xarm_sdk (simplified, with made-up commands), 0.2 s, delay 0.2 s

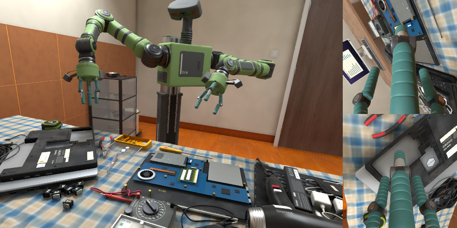R 227 -532 163, 40 -2 -91, 91 -7 40, 41. L 473 -149 182, 39 -67 -63, -49 43 -76, 72. Camera 1033 -600 340, -85 46 -27, 46 89 6
right.set_servo_cartesian([226.6, -531.8, 163.3, 156.1, -0.4, 86.0])
right.set_gripper_position(344)
left.set_servo_cartesian([472.9, -148.9, 181.6, -129.7, -9.0, -142.4])
left.set_gripper_position(598)

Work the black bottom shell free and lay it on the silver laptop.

finish()
